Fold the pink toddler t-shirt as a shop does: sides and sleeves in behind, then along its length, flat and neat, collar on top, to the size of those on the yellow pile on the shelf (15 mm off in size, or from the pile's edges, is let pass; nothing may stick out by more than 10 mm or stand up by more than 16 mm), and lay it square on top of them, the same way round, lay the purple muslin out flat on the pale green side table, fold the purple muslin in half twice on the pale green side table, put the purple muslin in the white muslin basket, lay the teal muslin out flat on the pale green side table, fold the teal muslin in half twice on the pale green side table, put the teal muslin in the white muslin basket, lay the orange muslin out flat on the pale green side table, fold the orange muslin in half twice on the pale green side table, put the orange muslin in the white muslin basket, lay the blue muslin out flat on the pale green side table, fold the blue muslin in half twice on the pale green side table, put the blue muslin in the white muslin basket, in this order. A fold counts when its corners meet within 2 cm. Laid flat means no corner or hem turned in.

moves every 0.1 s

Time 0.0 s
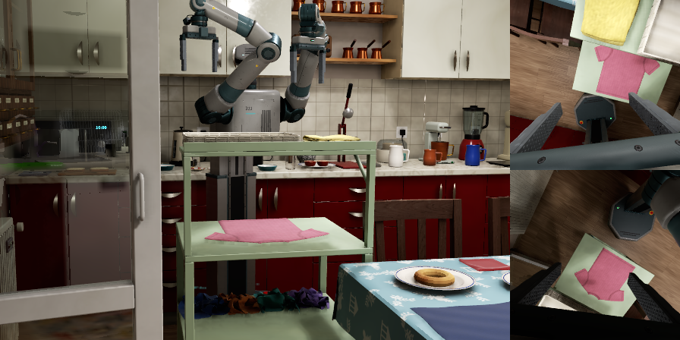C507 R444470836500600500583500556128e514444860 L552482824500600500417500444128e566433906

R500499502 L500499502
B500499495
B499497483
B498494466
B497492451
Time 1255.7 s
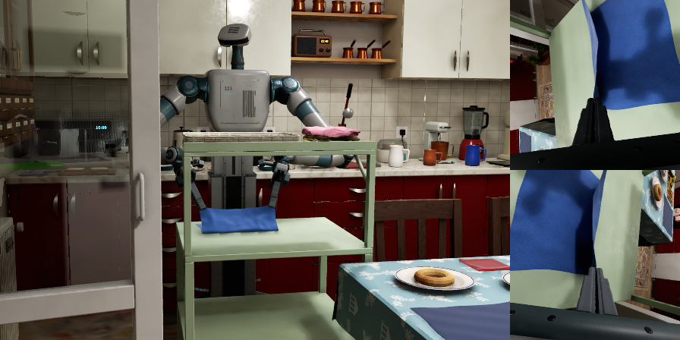C507 R451604794546571447515435426002e354555882 L517604808479571433485565574002e599560902

R495510530493500498500 L494510530493500498500
R495511531493500498500 L494511530492500498500
R494512530493500499500 L494512530493500498500
R495513530493500499500 L494514531493500499500
R495514530493500499500e498516542 L494514530493500499500
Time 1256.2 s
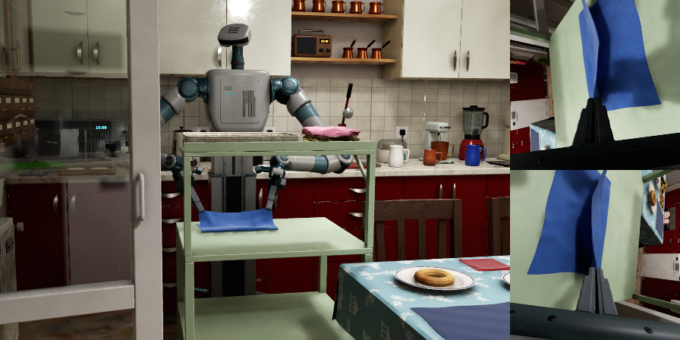C507 R449609806547565440514428432002e349559896 L514609819480565427486572568002e598567914

R495513528494500499500e502519545 L495514528494500499500
R496510521495500499500 L496509521
L498505512
L499501505499500500500
hold
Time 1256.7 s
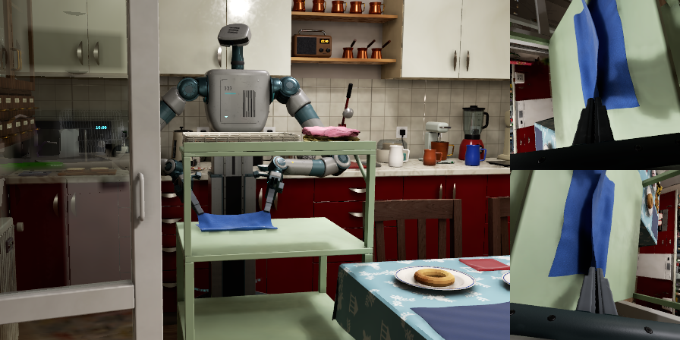C507 R447613812548561437513424436002e350563908 L513613826481562424487575564002e597571922

hold
hold
R500501506e502505508 L500502505499500500500
R499504510498500500500e505509517 L499505509498500500500
R499506513498500499500e507513525 L498508512497500499500
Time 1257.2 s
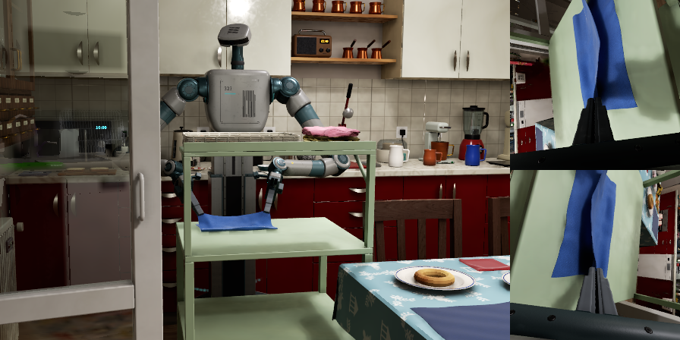C507 R447614814548561437513424436002e350565910 L512614827481561423487576564002e597572924

R498507514497500499500e508513529 L498508513496500499500
R498507514497500499500e509513530 L498508514
R498508514496499499500e510512530 L498508514496500499500
R497509514496499499500e512513533 L498510515496500499500
R497510515495500499500e513513536 L498511515495500499500
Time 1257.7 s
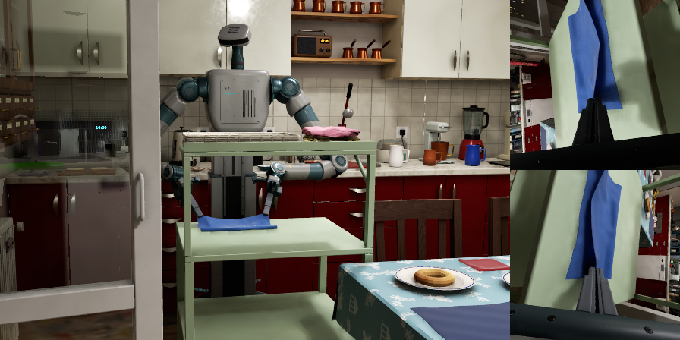C507 R446617819550557435512421440002e353569922 L511618832482557420488579560002e596575930

R497511516494500499500e514512537 L497511516494499499500
R497510515494500499500e513510535 L497510515494500499500
R498507511495500499500 L498507512
L500504507497500500500
hold
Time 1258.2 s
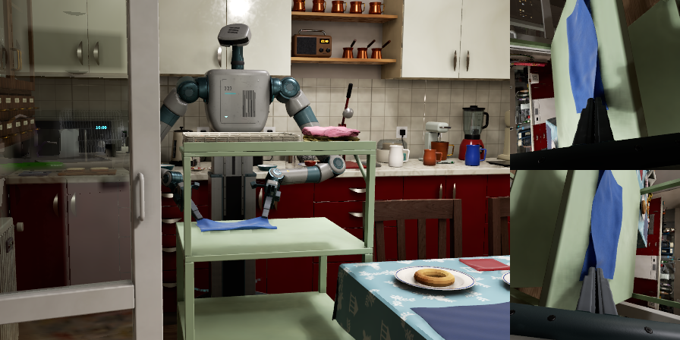C507 R445620823551552431511417445002e358573934 L511621837482552417489583555002e594577938

R500500501
hold
L500499501
R501498501500500500512 L500498500500500500512
R501497499e502502499 L500497499
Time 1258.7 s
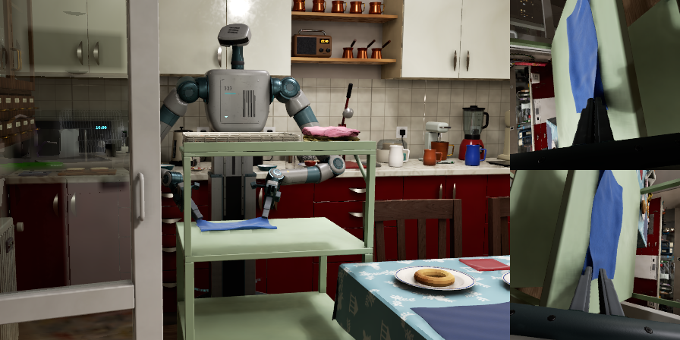C507 R445621823551552431511417445014e358573935 L511621836482552416488583554012e594578938

R501496499e503503500 L500496499
R501497499e503502500
Re502501500
hold
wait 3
R498499505 L501499505
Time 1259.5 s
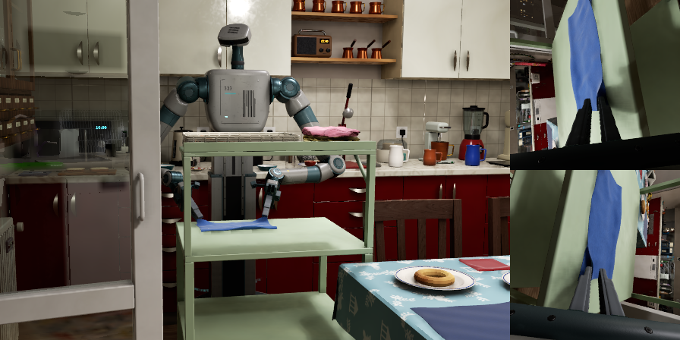C507 R446620823551552431511417445014e359574935 L511620836482552417488583554014e594577938

R495498509499500500500e499499511 L502498510
R493498513e499498517 L502498514499500499500
R492497514e500498519 L502498516
R492498514499500500500e500497519 L502498516
R492497513e499497519 L503497516499500500500
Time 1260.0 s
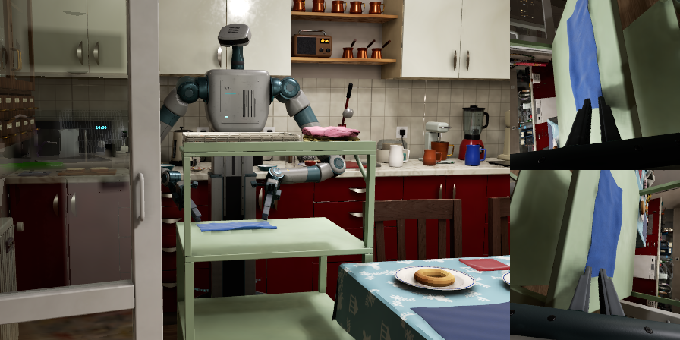C507 R443619827551552431511417446014e358573941 L511620841483552416489584554014e595577941

R493495513e499497518 L502495516500500500500
R494491514501500500500e499497516 L501491515501500500500
R494489514502500500500e499497515 L500488515502500501500
R494487514503500500500e499496514 L500487515503500501500
R495487514503500501500e499497513 L500487515503500501500
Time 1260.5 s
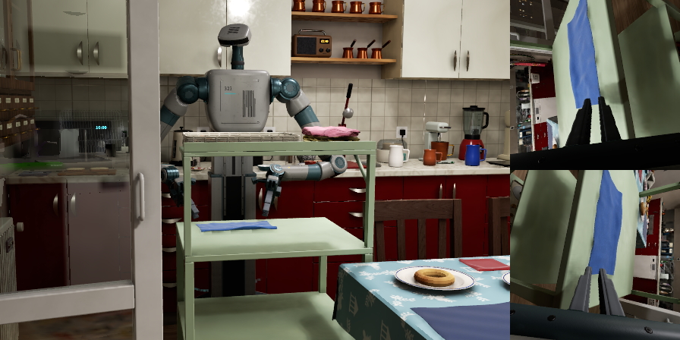C507 R440616832551553432511418445014e358571947 L512617847482553417489583555014e597576944

R496487513503500501500e499497512 L500488514503500500500
R497491510e500498509 L500491510
Re500499505
hold
L500499501
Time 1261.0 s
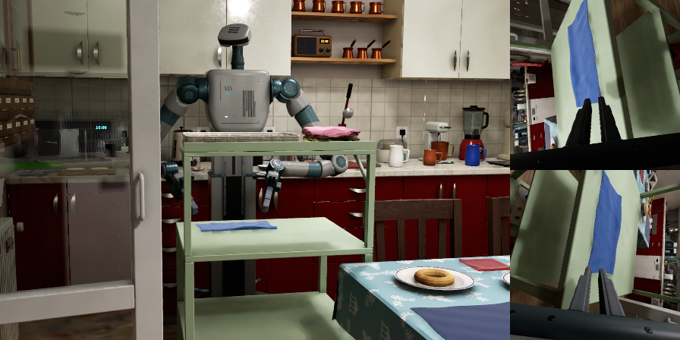C507 R439613836550555433512419442014e358570951 L512614850482555419489581558014e598576945

hold
hold
R502498499502494503494e493497486 L500498496502494504494
R504498498504489507500e486495470 L499498490504489508500
R505498496505484510497e478490454 L499498485505484511500
R506498496506482511500e474486445 L498498484506483512497
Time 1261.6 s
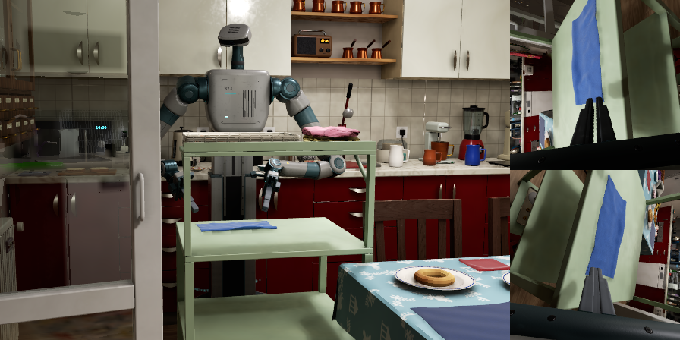C507 R440613835553560440522422441000e354569944 L512613848486557419478578559005e594578944

R506498496507482511500e474482441 L499498484506482512500
R506498497507482512500 L499497484506482512500
R506498497507482512500 L499498484506482511500
R506498497506481512500 L499497484506482511500e470512487
R505497496507481511500 L499497484506482511500e470511486
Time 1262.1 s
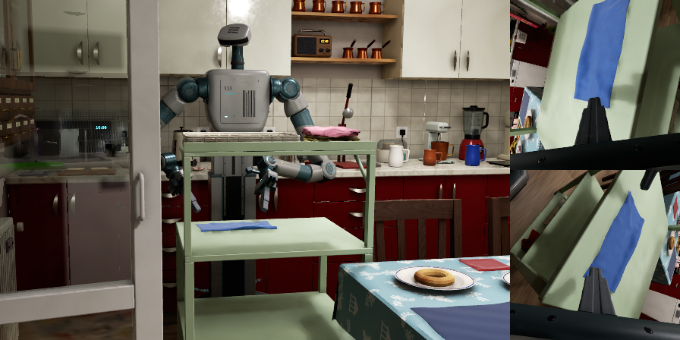C507 R443613833555573459548433444000e346563921 L511613841496562422452567556000e582584941

R505497496507481511500 L500497484506482512500e470510486
R506497496507482512500 L499498484506482512500
R507497497506482512500e506488447 L499497484506482512500
R506498497506482512500 L499497484506482512500
R506498497506482512500 L500498484506483511500
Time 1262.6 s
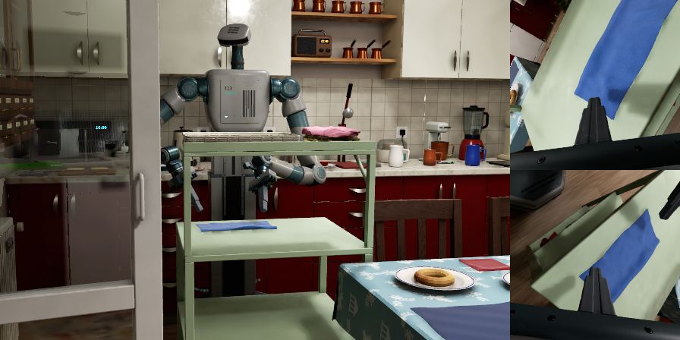C507 R445612831549585480571447454000e347557899 L510612834504569428429553546000e570588936

R506500497507482511500 L500500483506483511500
R507501496507482511500 L500502484506482512500
R507503496507482512500 L500503484506482512500
R507503496507482512500 L499504484506482512500
R507504497506482512500 L499504484506482512500
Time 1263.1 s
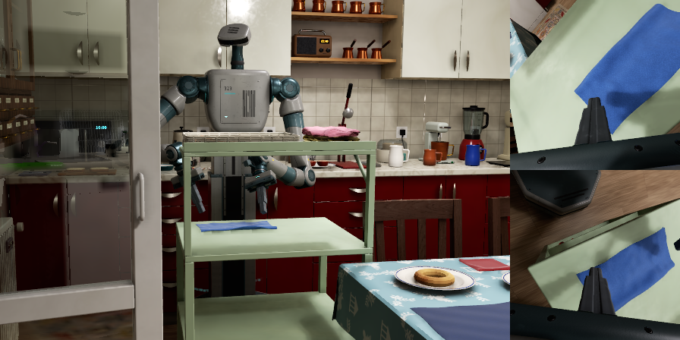C507 R447613829538593499588464469000e355556882 L510613827509576435412536530000e557590930

R507503496506482511500 L499504484506482512500
R507504496506482512500 L499504484506482511500
R507504496507482512500 L499503484506483511500
R507504497507482512500 L499503484506483511500
R506504496506482512500 L499503484506482512500
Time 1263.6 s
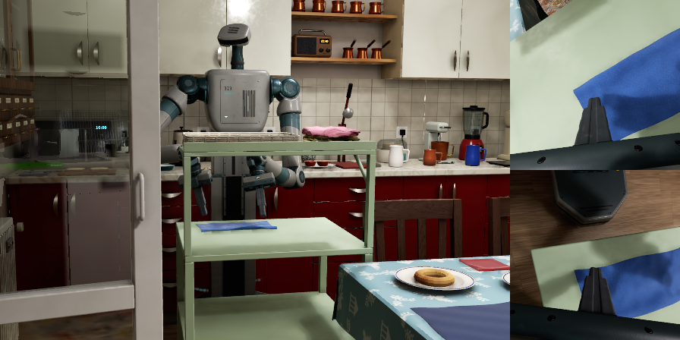C507 R450616827521597516598481491000e368556867 L509615819511583445402519509000e544590924

R506503497506482512500 L499504484506482512500
R507503497506482512500 L499504484506482512500
R507503497506482512500e537491469 L499504484506483512500
R507504496506483511500e534487469 L499504485505483511500
R505507497504487508500e524486475 L500507490504488508500
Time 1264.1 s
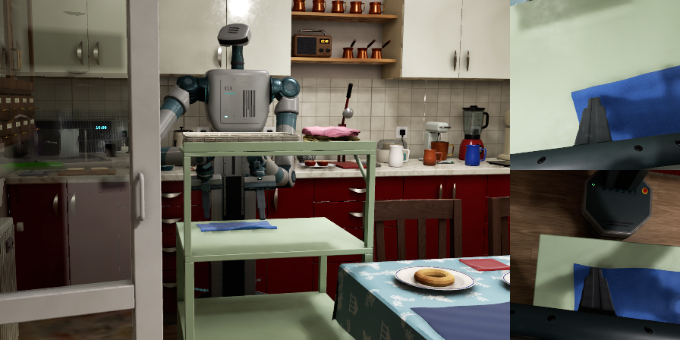C507 R452618825500596527599496514000e382553855 L509617813509589455401503486000e533587917

R503509498e514490484 L500509495
R500511500e506496494 L501511499
R500511501e503500499 L500511501
R501508502 L501508501
R501505502
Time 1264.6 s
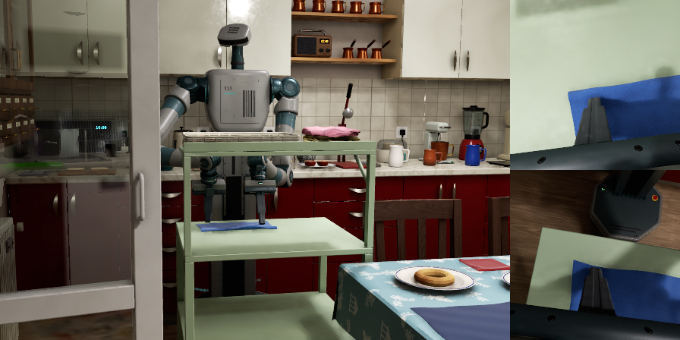C507 R453622825494596529598500521000e385551852 L509622811508590457402500480000e531587916

hold
hold
hold
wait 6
R501500501 L501501501
R501501501 L501502501
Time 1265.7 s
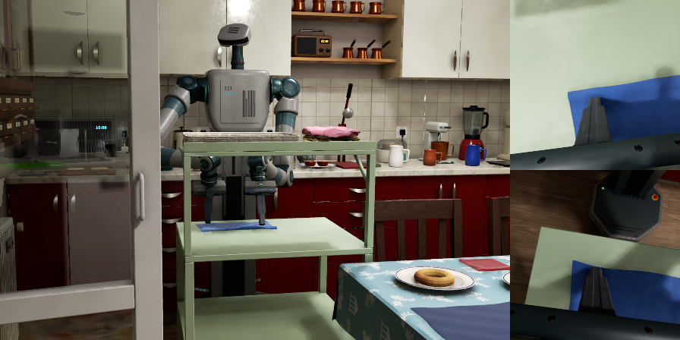C507 R453623825494596528598500521000e385551852 L509622811508590457402499480000e531587916

R501502501 L501503501
R501502501500501501500 L501503501
R501502501 L501503502
R501502501 L501503502
L501502501499499499500
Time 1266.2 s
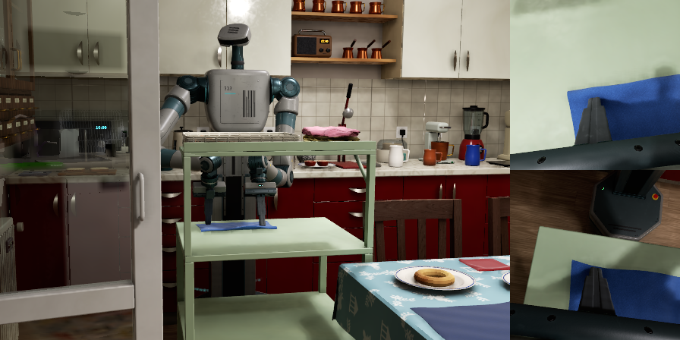C507 R453624825494596529598500520000e386552852 L509624811508590457402500480000e532587917

hold
L500500501
L500500501500500500500
hold
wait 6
R501500503500503500500 L499501496500504501500
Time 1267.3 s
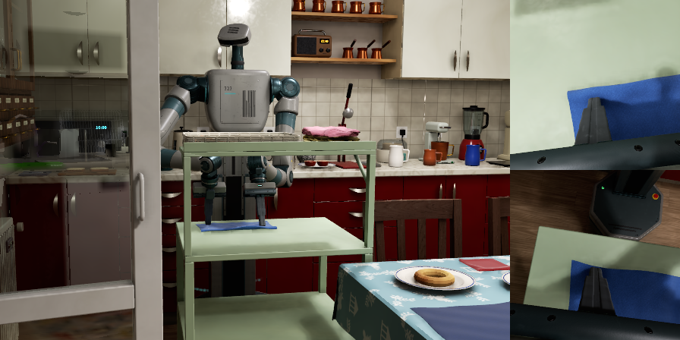C507 R453624825494596529598500520000e386552852 L509624811509590457402500479000e531587917

R501500504500507500500 L497501491500508501500
R501501506500510500500 L496501487500511501500
R502501507500511500500 L495501485501511500500
R502501507500511500500 L494501484500512500500
R502501508501512500500 L493501484500512500500
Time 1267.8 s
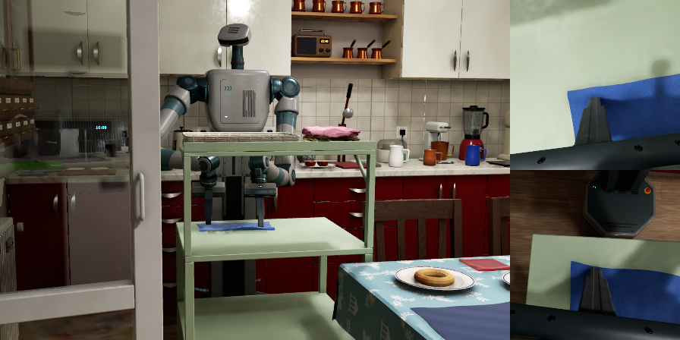C507 R453624826497596529600500508000e384553854 L507624806504590456400500492000e534586912

R502501507501512500500 L493501485500512501500
R503501508501512500500 L493501485500512501500
R503501508500512500500 L493501485500512501500
R503501508500512500500 L492501486500512500500
R503501508500512500500 L492501486500512500500
